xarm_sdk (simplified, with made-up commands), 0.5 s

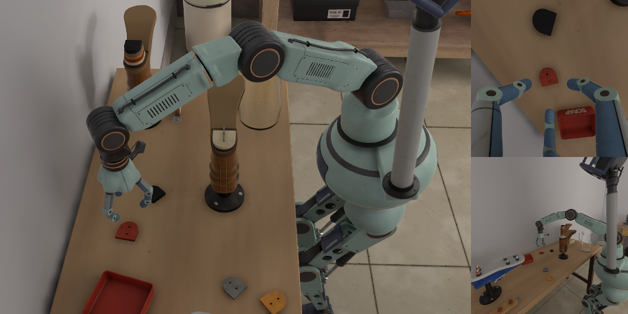R 577 283 112, 0 -1 -100, -55 83 0, 65, tips 0 -41 146, 35 20 147, -35 20 147. Base. Camera 315 1066 1144, 0 -67 -74, -100 -1 1
arm.set_servo_cartesian([577.1, 283.2, 112.3, -179.8, -0.4, -146.6])
arm.set_gripper_position(388)
arm.move_thumb(0.0, -40.7, 146.4)
arm.move_index(35.2, 20.2, 146.7)
arm.move_middle(-34.5, 20.4, 146.7)
base.move(0.0, 0.0, 0.0)

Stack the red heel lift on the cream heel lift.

arm.set_servo_cartesian([584.8, 286.7, 43.6, -180.0, 0.1, -130.7])
arm.set_gripper_position(390)
arm.move_thumb(0.0, -40.4, 146.8)
arm.move_index(34.5, 20.3, 146.9)
arm.move_middle(-34.5, 20.0, 146.6)
base.move(-0.1, 0.0, 0.0)
